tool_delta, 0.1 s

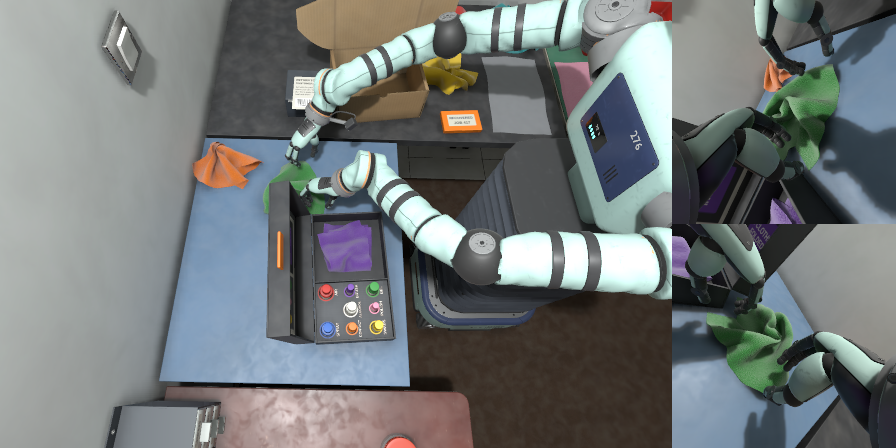R -66 815 528, 1 100 -10, -82 -5 -56, 34, tips 12 16 104, 17 63 105, 3 62 106. L -28 824 403, -9 98 -16, 97 5 -24, 32, tips 13 -17 104, 18 -61 105, 3 -62 105. Base. Camera 870, 2 92 39, 100 -2 0

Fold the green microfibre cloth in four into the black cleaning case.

R499500506500500500501t500500500i500500500m500500500 L501500505500500500501t500500500m500500500
